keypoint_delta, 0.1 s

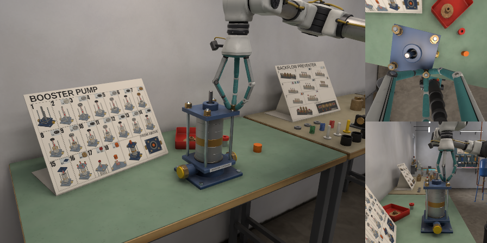R 152 225 858, 0 100 0, 96 0 27, 14, tips 0 -13 198, 11 7 199, -12 7 199. Camera 458, 0 31 95, 100 -1 0

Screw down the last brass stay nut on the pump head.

R500499500513500507488500491t500511496i486491494m513493495
